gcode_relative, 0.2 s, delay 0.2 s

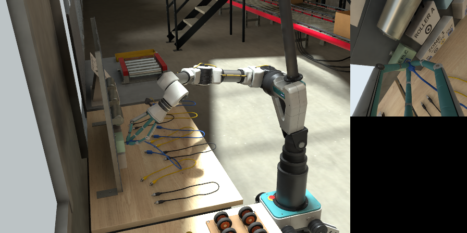R 877 133 216, 77 1 -63, -63 -3 -77, 8, tips 0 -5 198, 12 7 199, -11 6 199. Base. Camera 963 1562 986, -18 -88 -43, -97 23 -7

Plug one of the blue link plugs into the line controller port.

G91 G1 X2.6 Y-0.7 Z0.1 A0.0 B0.0 C0.0 S8.3
M100 (index) 1.7 0.7 0.8
